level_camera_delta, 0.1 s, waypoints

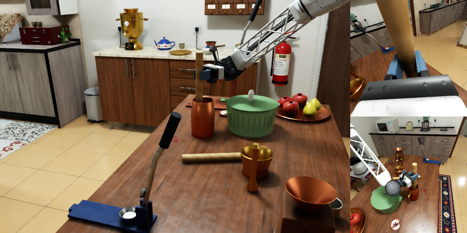R 98 315 1296, -80 0 -60, -60 0 80, 30. Camera 605, -1 36 93, 100 2 0

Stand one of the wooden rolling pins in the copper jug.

R499520499500499500470
